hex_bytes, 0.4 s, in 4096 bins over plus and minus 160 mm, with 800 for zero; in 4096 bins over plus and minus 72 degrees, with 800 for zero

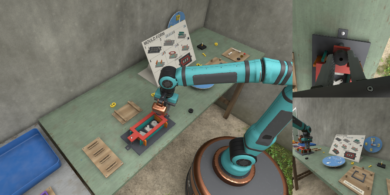R 108 831 706, 0 100 0, 91 0 -41, 25. Camera 910, 1 72 69, 100 -1 0

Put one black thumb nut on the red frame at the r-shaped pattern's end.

808803802800802D2CDBB
